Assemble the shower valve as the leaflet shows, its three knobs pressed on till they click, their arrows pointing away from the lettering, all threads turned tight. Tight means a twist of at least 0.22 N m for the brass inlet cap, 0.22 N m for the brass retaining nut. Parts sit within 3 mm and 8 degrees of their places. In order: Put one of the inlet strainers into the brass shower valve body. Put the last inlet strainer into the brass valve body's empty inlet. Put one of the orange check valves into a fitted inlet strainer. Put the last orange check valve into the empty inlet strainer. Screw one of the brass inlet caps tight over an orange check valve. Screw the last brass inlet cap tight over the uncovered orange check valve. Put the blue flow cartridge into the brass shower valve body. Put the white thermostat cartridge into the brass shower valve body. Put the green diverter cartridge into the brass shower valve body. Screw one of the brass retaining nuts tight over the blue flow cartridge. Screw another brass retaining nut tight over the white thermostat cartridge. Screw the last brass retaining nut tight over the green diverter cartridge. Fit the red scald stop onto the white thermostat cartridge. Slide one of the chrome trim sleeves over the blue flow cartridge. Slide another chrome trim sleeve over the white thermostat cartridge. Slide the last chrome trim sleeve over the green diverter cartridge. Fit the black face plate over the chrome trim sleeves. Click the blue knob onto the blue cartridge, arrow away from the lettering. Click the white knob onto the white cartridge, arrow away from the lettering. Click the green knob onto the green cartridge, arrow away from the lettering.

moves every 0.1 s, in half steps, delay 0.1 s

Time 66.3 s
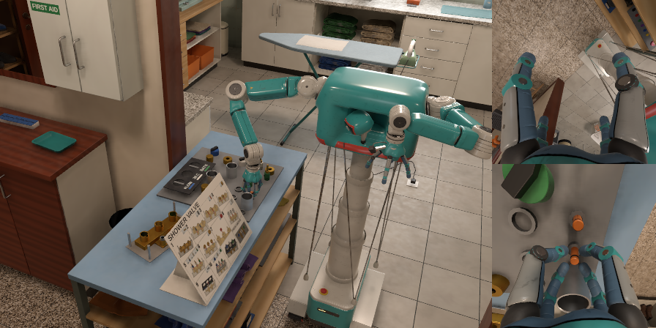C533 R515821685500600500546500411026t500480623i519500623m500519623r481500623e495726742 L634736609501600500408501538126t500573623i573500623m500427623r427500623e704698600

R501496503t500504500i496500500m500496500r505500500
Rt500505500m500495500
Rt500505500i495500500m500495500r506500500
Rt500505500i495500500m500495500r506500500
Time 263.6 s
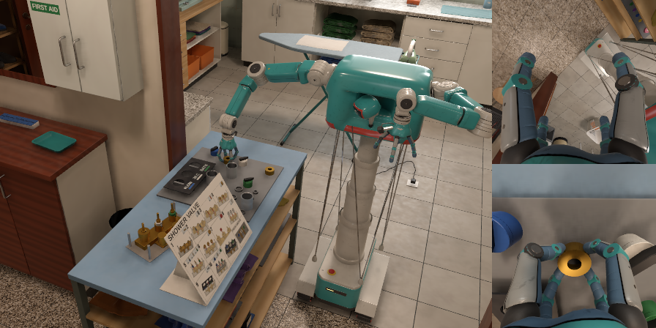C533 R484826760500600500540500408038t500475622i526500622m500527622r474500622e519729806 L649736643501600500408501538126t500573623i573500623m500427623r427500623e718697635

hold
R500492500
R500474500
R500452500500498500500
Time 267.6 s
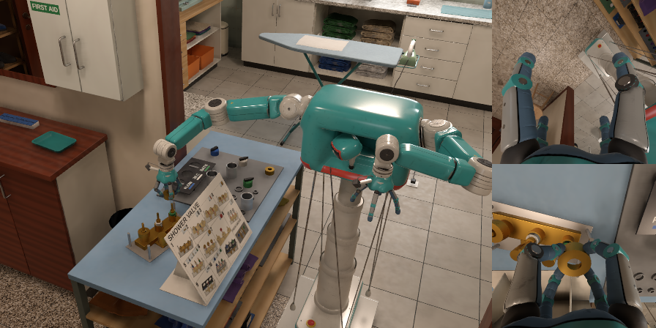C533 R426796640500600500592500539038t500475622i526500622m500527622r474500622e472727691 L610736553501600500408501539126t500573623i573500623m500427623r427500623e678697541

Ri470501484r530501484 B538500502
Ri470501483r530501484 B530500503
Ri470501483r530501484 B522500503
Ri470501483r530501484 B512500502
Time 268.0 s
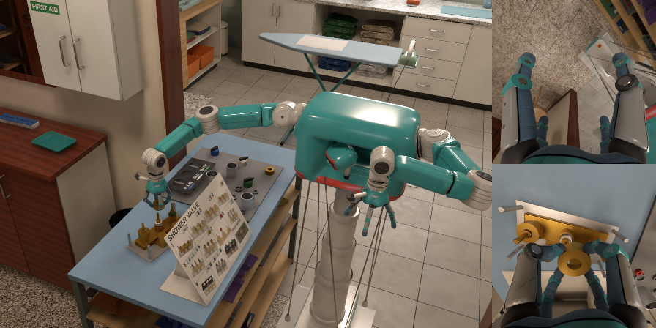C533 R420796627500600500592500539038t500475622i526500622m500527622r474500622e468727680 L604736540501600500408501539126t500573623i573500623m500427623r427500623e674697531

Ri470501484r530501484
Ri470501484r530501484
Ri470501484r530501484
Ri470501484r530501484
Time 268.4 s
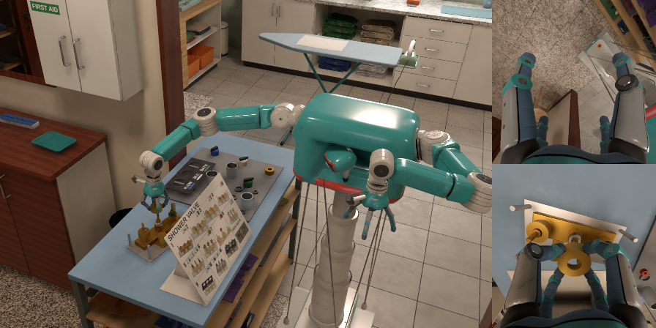C533 R419796624500600500592500539038t500475622i526500622m500527622r474500622e466727676 L603736537500600500408501539126t500573623i573500623m500427623r427500623e673697528

Ri470501483r530502484
Ri470502483m500469484r530502484
Ri470502484r530502484
Ri470502484r530502484
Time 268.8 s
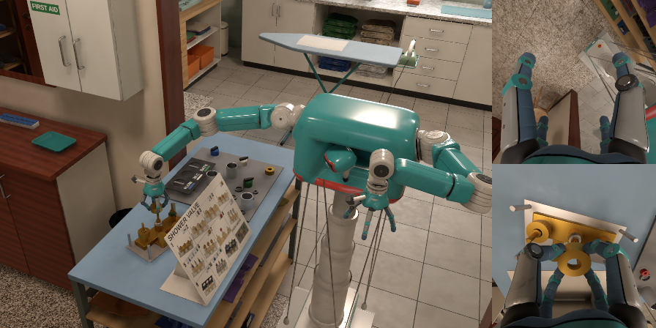C533 R419796623500600500592500540038t500475622i526500622m500527622r474500622e466727676 L603736537501600500408501539126t500573623i573500623m500427623r427500623e673697528

Ri470502484r530502484
Ri470502483r530502484
R502504501i470502483r530502484
R504518501498500499500i470502483r530502484
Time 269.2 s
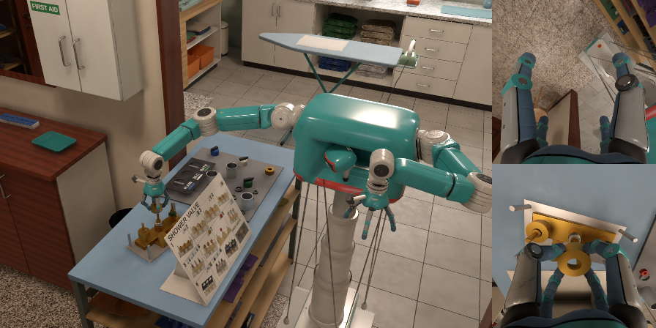C533 R419796623500600500592500540038t500475622i526500622m500527622r474500622e466727676 L603736537501600500408501539126t500573623i573500623m500427623r427500623e673697528

R504536501i470502483r530502484
R504548501498500499500i470502483r530502484
R504550501i470502483r530502484
R501542502i470502483r530502484
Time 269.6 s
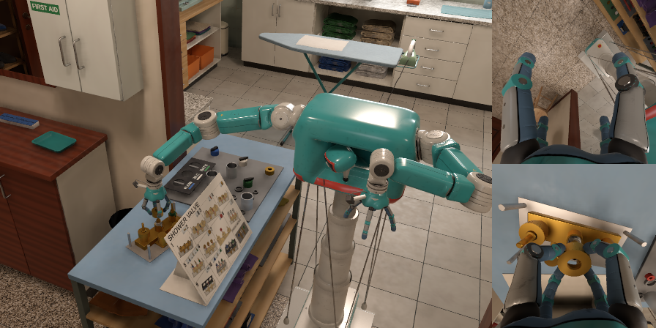C533 R420805623501600499592500539038t500475622i526500622m500527622r474500622e467733675 L603736537501600500408501539126t500573623i573500623m500427623r427500623e673697528

R501532502i470502483r530502484
R502524501i470502483r530502484
R499518502i470502483r530502484
R500516500i470502483r530502484
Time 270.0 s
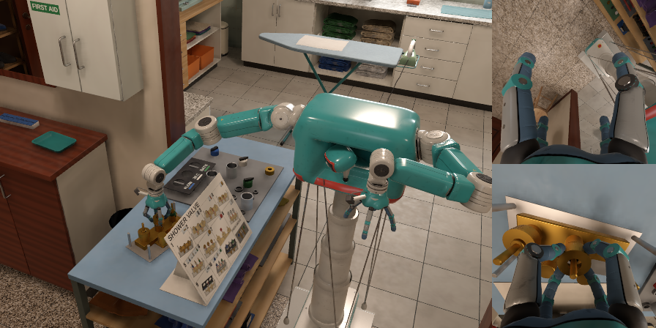C533 R420812623501600499592500539038t500475622i526500622m500527622r474500622e468736673 L603736537501600500408501539126t500573623i573500623m500427623r427500623e673697528

R502512501i470502483r530502484
R502506501i470502483r530502484
Ri470502484r530502484
Ri470502484r530502484
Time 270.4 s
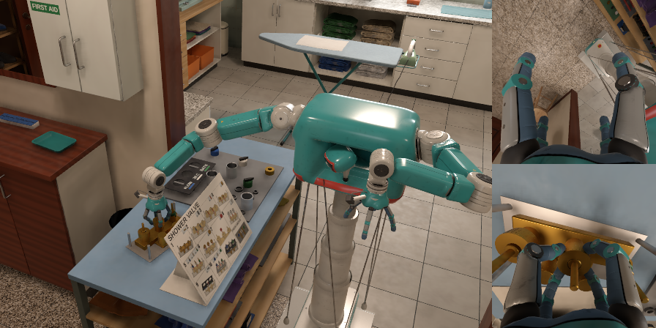C533 R420814623500600499592500539038t500475622i526500622m500527622r474500622e469738672 L603736537501600500408501539126t500573623i573500623m500427623r427500623e673697528

Ri470502484r530502484
R501500502500504500500t500520491i472502485m500471486r528502486
R503500503500514500500t500519491i473502486m500472486r527502486
R503498503500536500500t500518492i474502487m500473487r527502487
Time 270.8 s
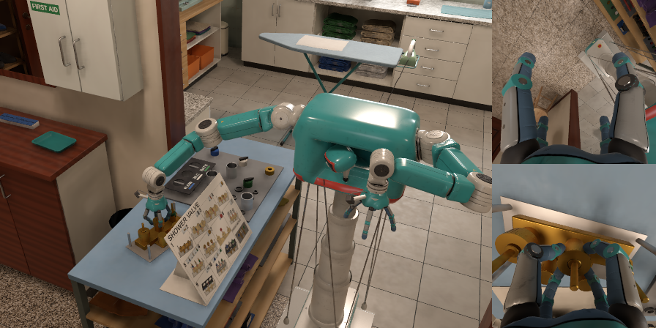C533 R420814623500600499593500537038t500475622i526500622m500527622r474500622e469738673 L603736537501600500408501539126t500573623i573500623m500427623r427500623e673697528

R503498503501568498500i474502487r526502487
R503500503501594498500i475502487m500474488r526502488
R503500503501604498500t500517492i475502488r525502488
R503498503501604498500i475502488r525502488
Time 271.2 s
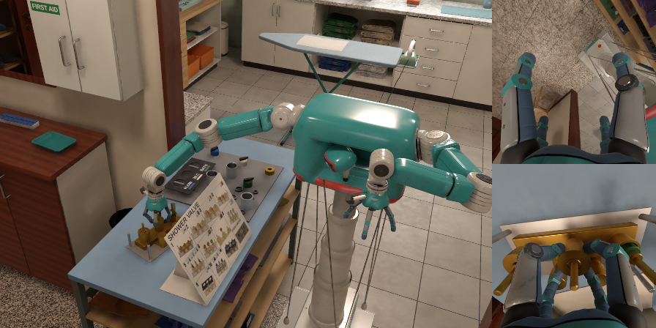C533 R420814623500600499600500494039t500475622i526500622m500527622r474500623e469738673 L603736537501600500408501539126t500573623i573500623m500427623r427500623e673697528

R503498503501604498500i475502488m500475488r525502488
R503500503500604500500i475502488r525502488
R503498503500604500500i476502488r525502488
R503498503499604498500i476502488r525502488e500502500
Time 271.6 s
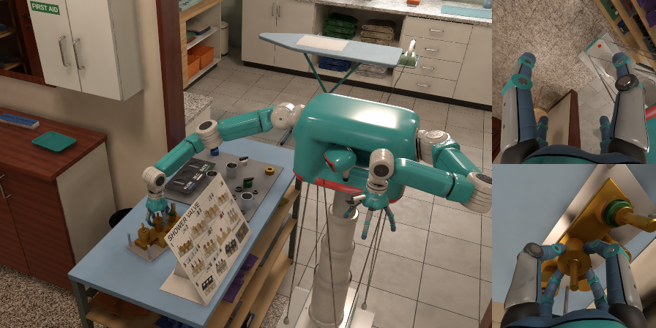C533 R420814623500600499567499426039t500475622i526500622m500527622r474500623e469740673 L603736537501600500408501539126t500573623i573500623m500427623r427500623e673697528

R501498502499604498500i476502488r525502488
R501498502501602498500i476502488r525502488
R501498502501604498500i476502488r525502488
R501498502500604500500i476502488r525502488
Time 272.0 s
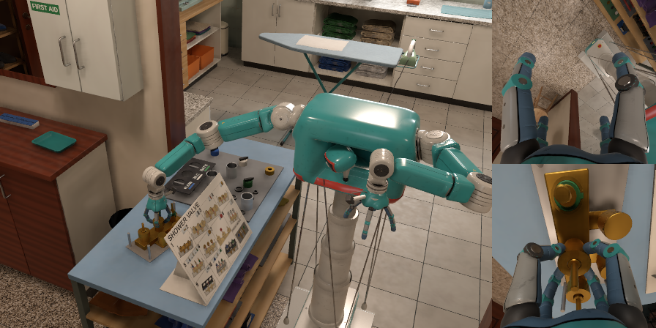C533 R420814623501600499487499401039t500475622i526500622m500527622r474500623e470741673 L603736537501600500408501539126t500573623i573500623m500427623r427500623e673697528

R501498502500604500500i475502488r525502488
R501498502498604499500i475502488r525502488
R501498502499604498500i475502488r525502488
R501498502501604498500i475502488r525502488
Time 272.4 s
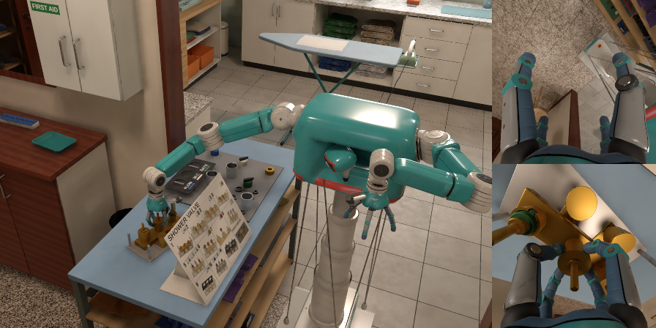C533 R420814623500600499421499439039t500475622i526500622m500527622r474500623e471743673 L603736537501600500408501539126t500573623i573500623m500427623r427500623e673697528

R501498502501604498500i475502488r525503489
R501498504500602500500i475503488r525503489e500504500
R501498504500604500500i475503488r525503489
R501498504500604500500i475503488r524503489
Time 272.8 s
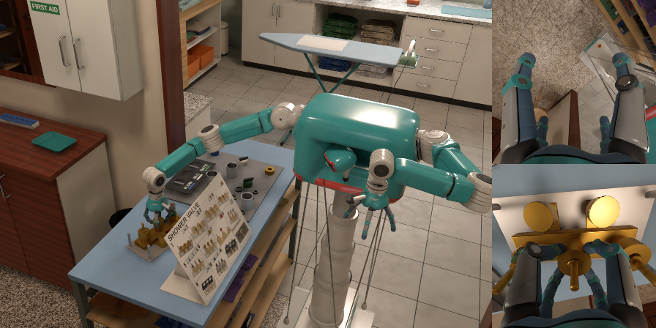C533 R420814623500600499401501511039t500475622i526500622m500527622r474500623e471744672 L603736537501600500408501539126t500573623i573500623m500427623r427500623e673697528

R501498504500604500500i475503488r524503489
R501498504500604500500i475503488r524503489
R501498504501604498500i475503488r524503489
R503498505501604498500i475503488r524503489
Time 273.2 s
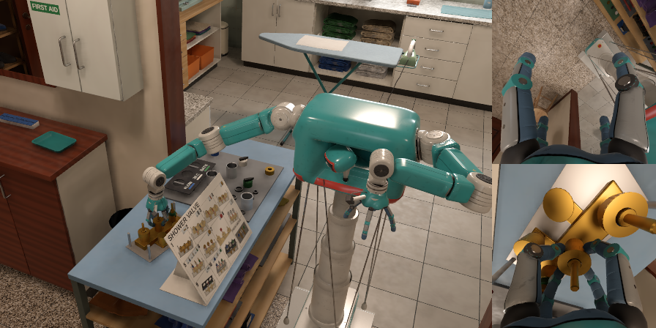C533 R420814623500600499436501577039t500475622i526500622m500527622r474500623e472747672 L603736537501600500408501539126t500573623i573500623m500427623r427500623e673697528

R503498505500604500500i475503488r524503489
R503498505500586500500i475503488r524503489e503506503
R503498505500548500500i475503488r524503489
Ri475503488r524503489
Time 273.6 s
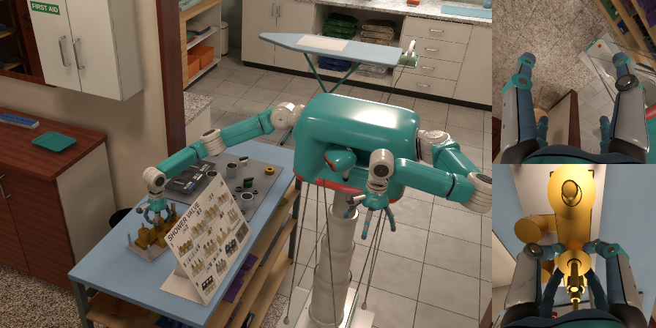C533 R420814623500600499494501600039t500474622i526500622m500527622r474500623e473748672 L603736537501600500408501539126t500573623i573500623m500427623r427500623e673697528

Ri475503488r524503489
Ri475503488r524503489
Rt500511496i484502494m500484494r515502494
R503500505t500502499i497500499m500497499r503500499
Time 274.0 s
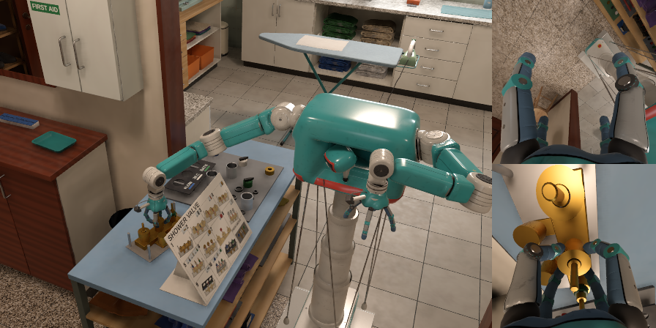C533 R420814623500600499501501600039t500474622i526500622m500527622r474500623e473748672 L603736537501600500408501539126t500573623i573500623m500427623r427500623e673697528

R503500505501494498500t500499500i501500500m500501500r499500500
R503500505501484498500t500498500i502500500m500502500r498500500
R501500502500462500500t500497500i503500500m500504500r497500500
R501500502499426502500t500497500i504500500m500505500r495500500
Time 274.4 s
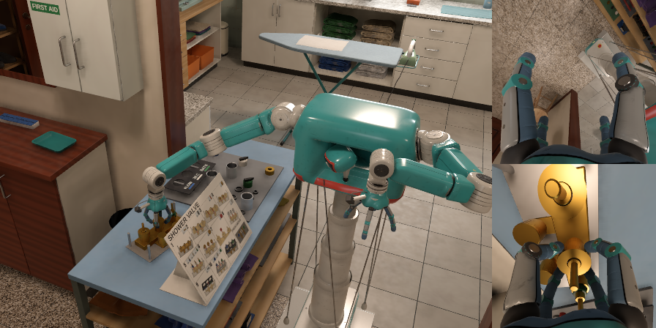C533 R420815623501600499493501600044t500471623i530500623m500528623r472500623e473748672 L603736537501600500408501539126t500573623i573500623m500427623r427500623e673697528

R502496501499398502500t500496500i504500500r495500500
R500496500499390502500t500497500
R498496499499388502500i501500500
R500496500500388500500
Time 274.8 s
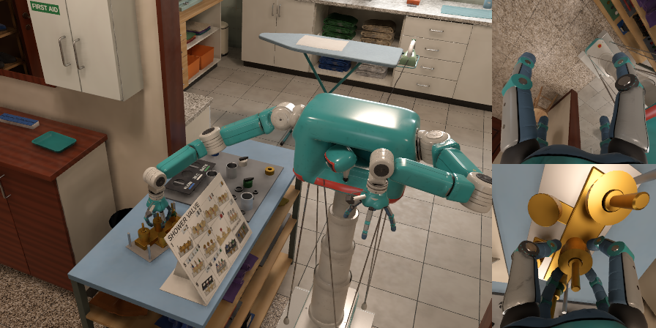C533 R420815624500600499428501569053t500467623i533500623m500533623r467500623e472746673 L603736537501600500408501539126t500573623i573500623m500427623r427500623e673697528

R500496500500388500500
R500498500500390500500
R499496502500390500500
R501496502500388500500
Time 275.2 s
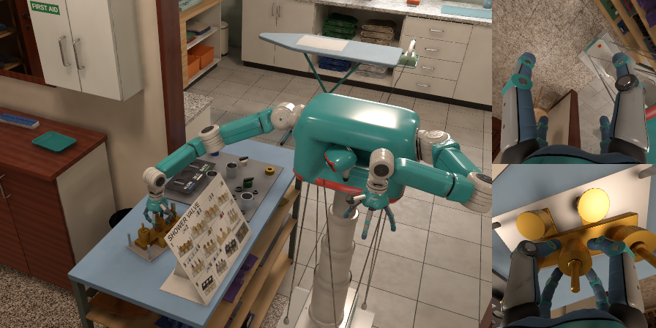C533 R420815623501600499400500493053t500467623i533500623m500533623r467500623e471744672 L603736537501600500408501539126t500573623i573500623m500427623r427500623e673697528

R501498502498388501500
R500498500498390501500
R500498500500390500500e496486499
R499496502502388501500
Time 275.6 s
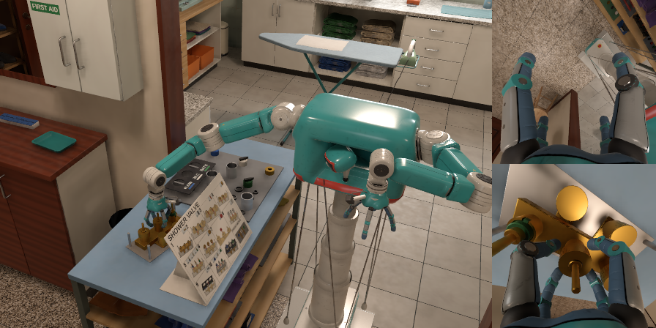C533 R420815623501600498430499429053t500467623i533500623m500533623r467500623e471743673 L603736537501600500408501539126t500573623i573500623m500427623r427500623e673697528

R499496502499388502500 L502498501
R502498501498390501500
R501498502500390500500
R500496500499388502500
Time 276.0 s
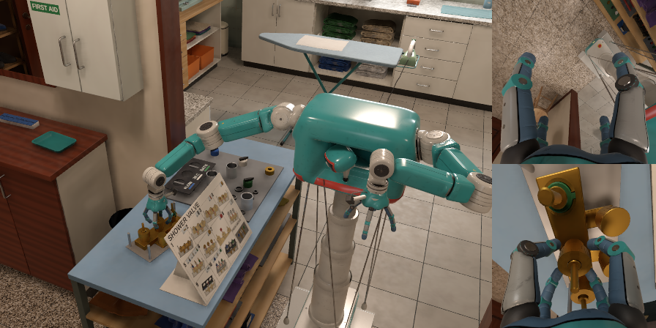C533 R420815624501600498505498400053t500467623i533500623m500533623r467500623e470740673 L603736537501600500408501539126t500573623i573500623m500427623r427500623e673697528

R500496500499388502500
R501498502499390502500
R500498500499390502500
R502498501500388500500
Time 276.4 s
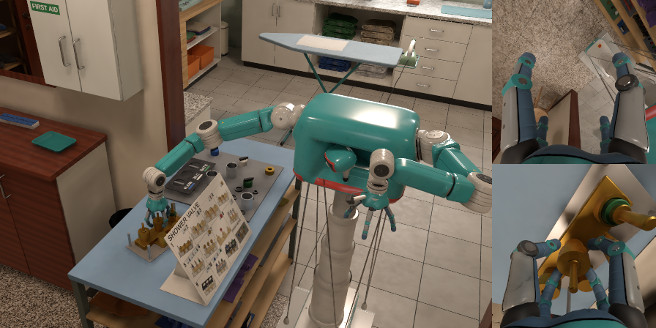C533 R420815624500600498583499445053t500467623i533500623m500533623r467500623e469739673 L603736537501600500408501539126t500573623i573500623m500427623r427500623e673697528

R501496502500388500500t500504500i495500500m500496500r504500500
R499496502499390502500
R499498502499406502500t500504500i495500500r504500500
R500498500499448502500t500504500i495500500m500496500r504500500
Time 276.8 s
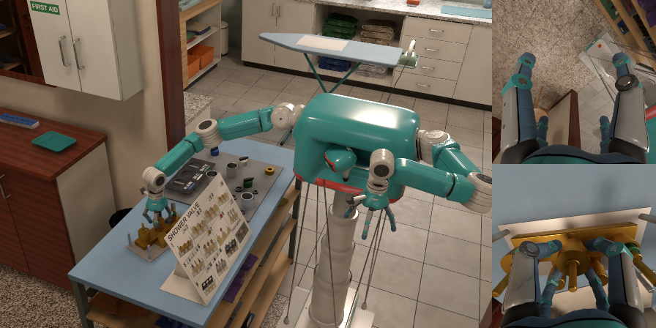C533 R420815624501600499597500523047t500470623i530500623m500530623r470500623e469738673 L603736537501600500408501539126t500573623i573500623m500427623r427500623e673697528

Rt500504500i495500500m500496500r504500500
R501498502500498500500t500504500i495500500r504500500
R501498502500504500500t500501500i498500500m500499500r502500500
R501498502500516500500t500508497i488500495m500489496r512500496
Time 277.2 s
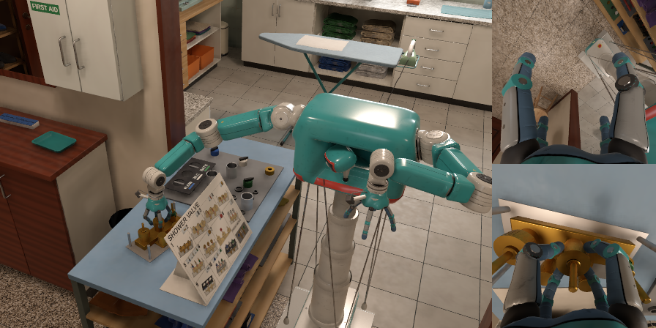C533 R420815623500600499593500536042t500472623i527500624m500527623r472500623e469738673 L603736537501600500408501539126t500573623i573500623m500427623r427500623e673697528

R502498501500538500500t500515493i478500490m500479491r522500490
R502498501501572498500t500519491i474500487m500475488r527500487
R501496502501600498500t500518492r526500488
R501496502501610498500r525500488e500498500
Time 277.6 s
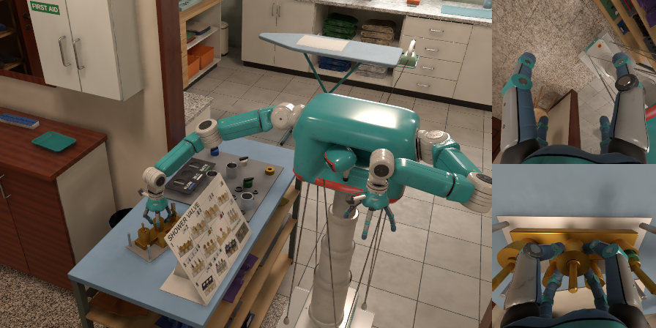C533 R420815623501600499600499497038t500474622i525500623m500526622r473500623e469739673 L603736537501600500408501539126t500573623i573500623m500427623r427500623e673697528

R501496502500610500500
R501496502500610500500
R501496502501612498500
R499496502501612498500
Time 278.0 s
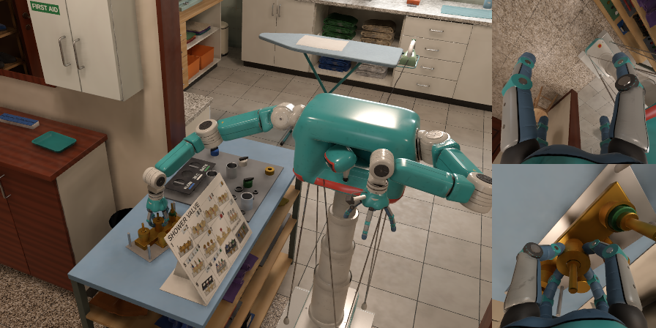C533 R420815623500600499566499425038t500474622i525500623m500526622r473500623e469740673 L603736537501600500408501539126t500573623i573500623m500427623r427500623e673697528

R501496502500612500500
R501496502500610500500
R501496504501610498500
R501496504499612498500
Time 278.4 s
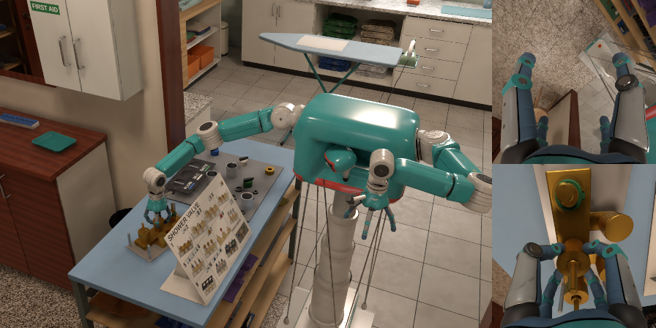C533 R420815623500600499489499401038t500474622i525500623m500526622r473500622e470741673 L603736537501600500408501539126t500573623i573500623m500427623r427500623e673697528

R501496504500612500500
R501496504500612500500
R501496504501612498500e501502498
R501496504501612498500
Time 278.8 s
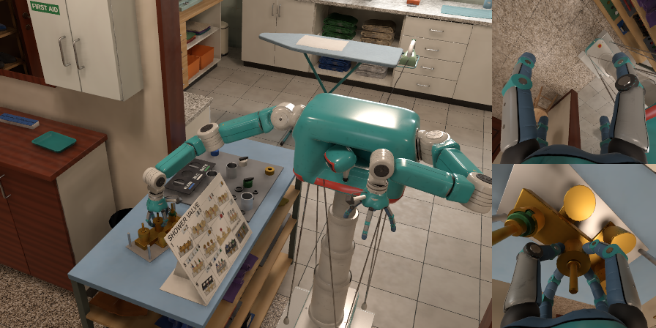C533 R420815623500600499419499441038t500474622i525500623m500526622r474500622e471743672 L603736537501600500408501539126t500573623i573500623m500427623r427500623e673697528

R503496505501612498500
R503496505500612500500
R503496505500612500500
R503496505501612498500
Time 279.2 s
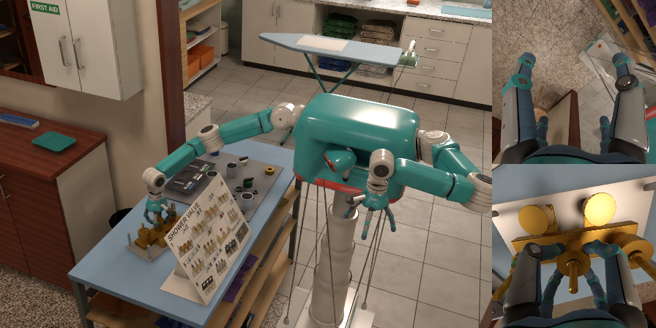C533 R420815623500600499402500520038t500474622i525500623m500526622r474500622e472745672 L603736537501600500408501539126t500573623i573500623m500427623r427500623e673697528

R503496505501610498500
R503496505500610500500
R505496506500612500500e503506503
R505496504501612498500
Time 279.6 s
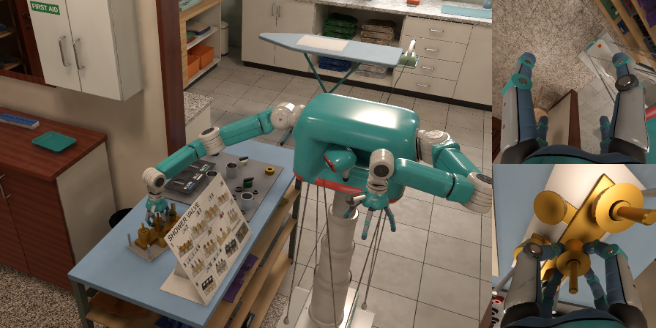C533 R420815623500600499440501580038t500474622i525500623m500526622r474500622e472747672 L603736537501600500408501539126t500573623i573500623m500427623r427500623e673697528

R505496504501594498500
R505496504500552500500
hold
hold
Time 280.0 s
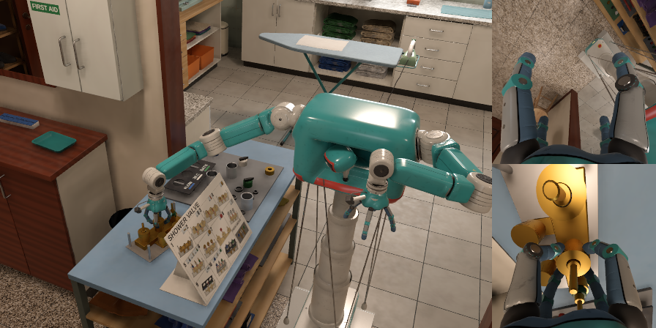C533 R420815623500600499501501600038t500474622i525500623m500525622r474500622e473748672 L603736537501600500408501539126t500573623i573500623m500427623r427500623e673697528

Rt500515494i478500490m500480491r521500491
R503496503501496498500t500506498i490500497m500491497r509500497
R503496503501486498500t500499500i501500500m500501500r499500500
R503498503500470500500t500498500i502500500m500502500r498500500
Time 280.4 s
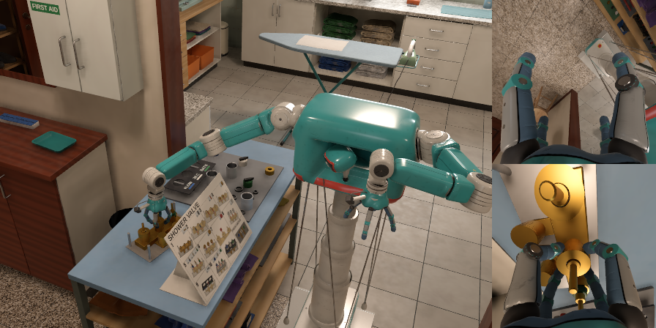C533 R420815623501600499499501600039t500473623i526500623m500526622r473500623e473748671 L603736537501600500408501539126t500573623i573500623m500427623r427500623e673697528

R503498503500436500500t500498500i502500500m500503500r497500500
R504498501498406499500t500497500i503500500m500504500r496500500
R502496501498392501500t500497499i505500499m500505500r496500500
R500496500499388502500t500497499i505500499r497500500
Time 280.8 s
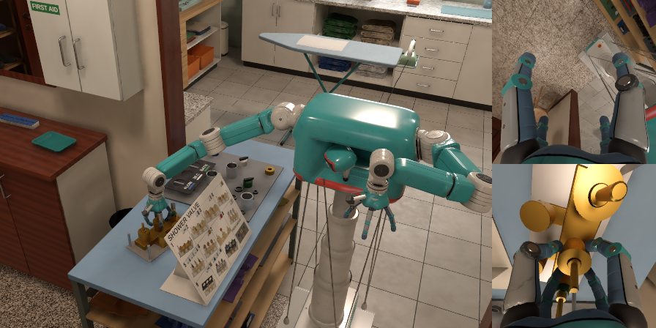C533 R420815624501600499449501586047t500469623i530500624m500529622r470500623e473747672 L603736537501600500408501539126t500573623i573500623m500427623r427500623e673697528

R500496500499388502500t500498500i503500499r498500500
R500498500500390500500i501500501m500502501
R501498502500390500500i500500501
R499496502499388502500
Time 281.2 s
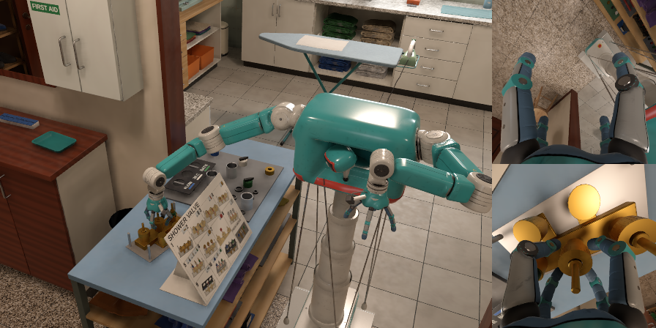C533 R420815623501600499401501510053t500467623i534500623m500533623r467500623e471744672 L603736537501600500408501539126t500573623i573500623m500427623r427500623e673697528

R499496502499388502500
R500498500500388500500
R502498501500388500500
R502498501500390500500
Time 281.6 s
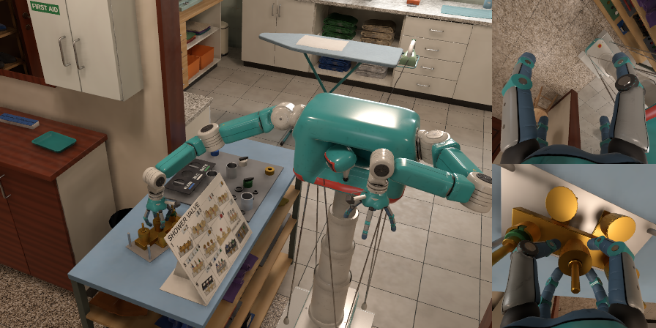C533 R420815623501600499420500441054t500467623i534500624m500534623r467500623e471743672 L603736537501600500408501539126t500573623i573500623m500427623r427500623e673697528

R499496502499390502500
R499496502499388502500e492486500
R502498501500388500500
R500496500500388500500
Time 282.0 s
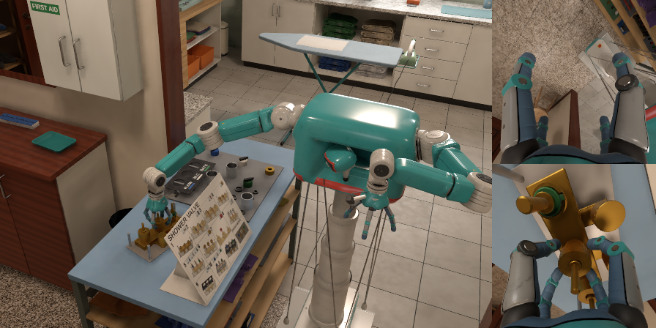C533 R420815624500600499489499401054t500467623i534500624m500534623r467500623e470741673 L603736537501600500408501539126t500573623i573500623m500427623r427500623e673697528

R499496502499390502500
R501498502499390502500
R502498501500388500500
R500498500500388500500
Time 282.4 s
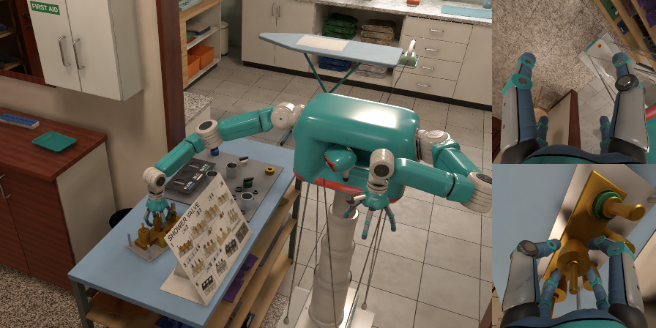C533 R420815624500600499566499425054t500467623i534500624m500534623r467500623e469739673 L603736537501600500408501539126t500573623i573500623m500427623r427500623e673697528

R499498502499390502500
R499496502499390502500t500503501i495500500m500495500r503500501
R501496502499390502500t500504501i494500500r504500501
R502496501500396500500t500505500i494500500m500495500r505500500
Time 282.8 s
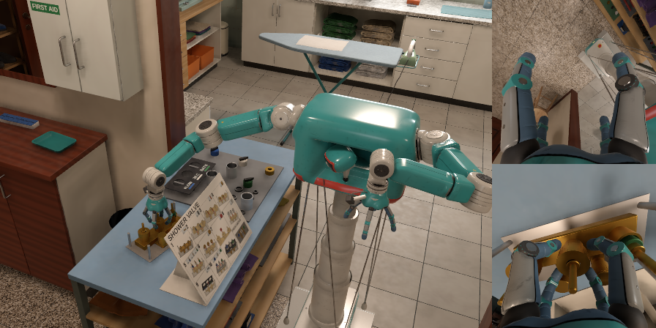C533 R420815624500600499600500508048t500469624i531500624m500530623r469500623e469738673 L603736537501600500408501539126t500573623i573500623m500427623r427500623e673697528

R500498500500434500500t500506500i494500500m500495500r506500500
R500498500t500504500i494500500m500495500r501500500
R502498501500496500500t500501500i499500500m500497500
R501498502500502500500t500508497i489500496m500490496r511500496
